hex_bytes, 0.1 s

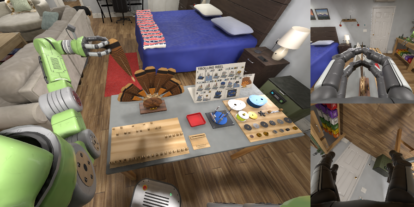R 773 526 -88, 64 77 -2, -50 44 75, 126, tips 18 -74 147, 18 74 147, -18 74 147, -18 -74 147. L -226 273 560, 98 5 19, 19 5 -98, 0, tips 19 5 145, 18 -6 145, -18 -6 146, -18 5 145. Base. Head 12 52. Camera 803, 0 79 62, 100 0 0

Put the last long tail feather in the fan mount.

80080080080080080000080080080080080080080080080080080080071B7CA83D7EE8307F4FFF800800800800800800800800800800800800800800800800800
